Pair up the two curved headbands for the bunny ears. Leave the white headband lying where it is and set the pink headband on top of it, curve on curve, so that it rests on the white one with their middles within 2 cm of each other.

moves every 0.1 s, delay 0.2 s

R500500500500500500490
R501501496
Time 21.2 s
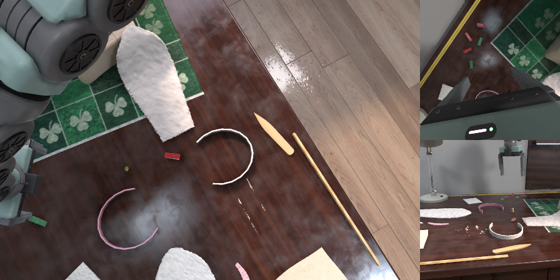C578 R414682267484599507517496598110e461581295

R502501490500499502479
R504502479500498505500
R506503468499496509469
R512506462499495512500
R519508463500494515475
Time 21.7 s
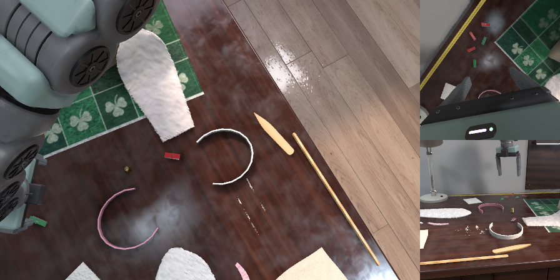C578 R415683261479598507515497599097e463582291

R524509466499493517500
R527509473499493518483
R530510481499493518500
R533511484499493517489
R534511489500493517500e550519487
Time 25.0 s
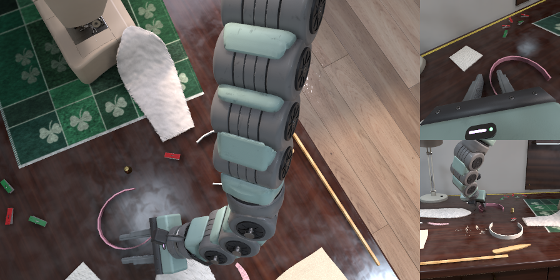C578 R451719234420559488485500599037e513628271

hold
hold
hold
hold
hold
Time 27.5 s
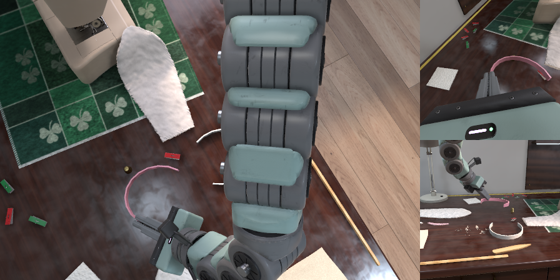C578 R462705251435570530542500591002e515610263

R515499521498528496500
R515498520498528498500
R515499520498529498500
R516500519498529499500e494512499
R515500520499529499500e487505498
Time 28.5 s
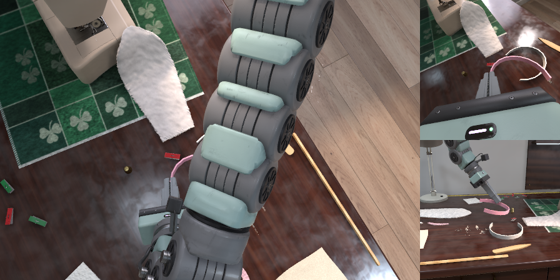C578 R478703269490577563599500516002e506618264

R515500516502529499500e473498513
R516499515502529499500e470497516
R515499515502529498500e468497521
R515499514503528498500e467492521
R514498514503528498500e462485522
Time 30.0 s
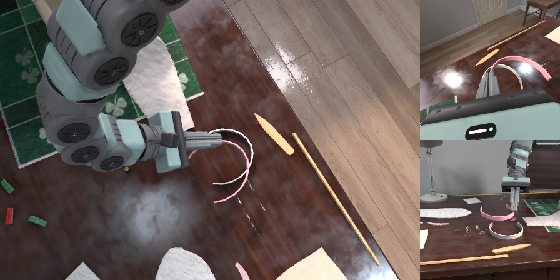C578 R505704293578562511514500401001e463608302

R512519517e503518527
R509517509e505516511
R503513505e504511505
R500508502
hold
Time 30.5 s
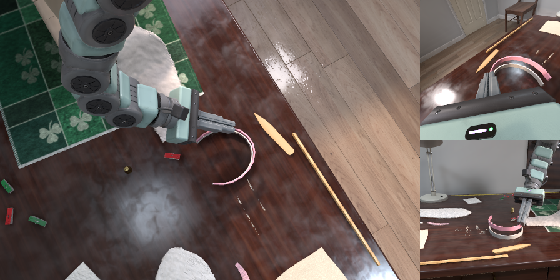C578 R511712301581558495494500400001e461616320

hold
R499500500
hold
hold
R500502500
R499503500501500501500
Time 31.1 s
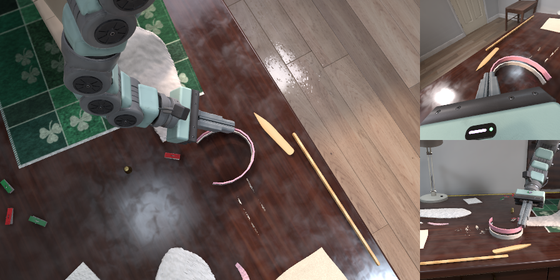C578 R511713301581559495494500400001e461618321

R499504500
R499504500
R500504500
R501502500
R500501500
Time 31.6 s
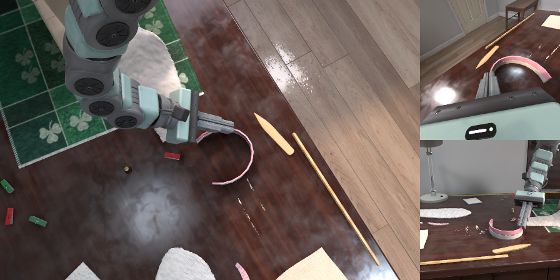C578 R511715302580559496494501400001e462619321

hold
hold
hold
R501500500500500500536
hold
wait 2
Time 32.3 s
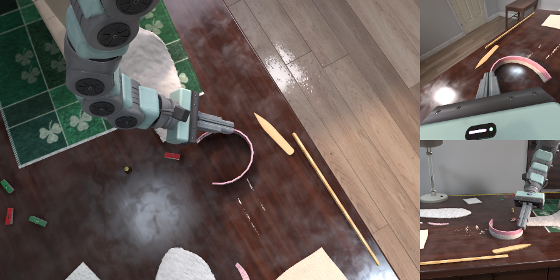C578 R511716301580559496494500400001e462620321

hold
hold
hold
hold
hold
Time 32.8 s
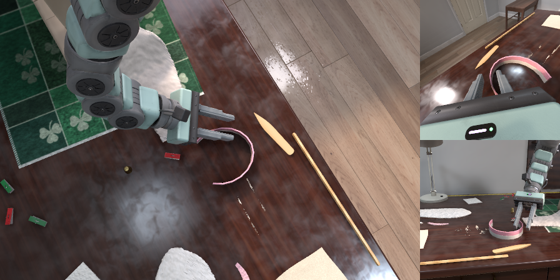C578 R511716301580559496494500400037e462620321

R499495500
R498489500
R496479500500500499500
R494470500500500497500e494479505
R489466501500500496500e493481510
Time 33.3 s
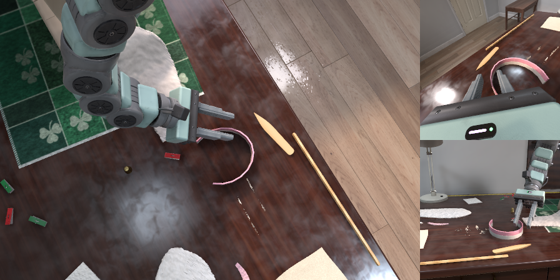C578 R511712301580559496494500400037e461617320

R488468502500500494500
R491475500
R493485500500500497500
R496493500
hold
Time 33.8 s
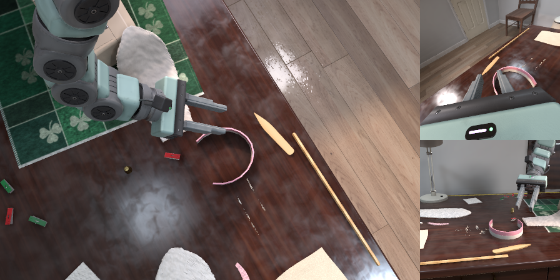C578 R506698302584555496494501400037e457607322

R500500500
hold
hold
hold
hold
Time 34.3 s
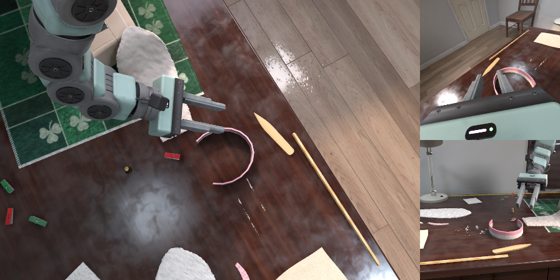C578 R505697302584554496494501400037e457606323

hold
hold
hold
hold
hold
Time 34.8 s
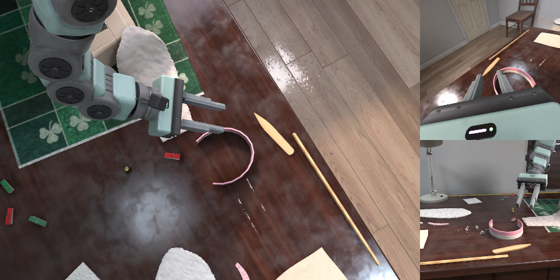C578 R505697302584554496494501400037e457607323

hold
hold
hold
hold
hold
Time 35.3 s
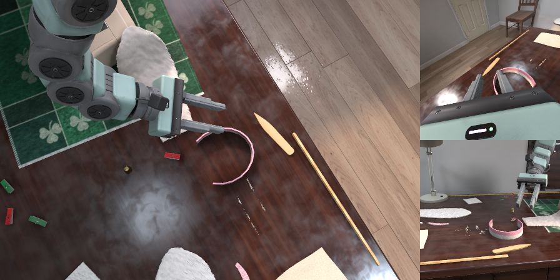C578 R505697302584554496494501400037e457607323

done
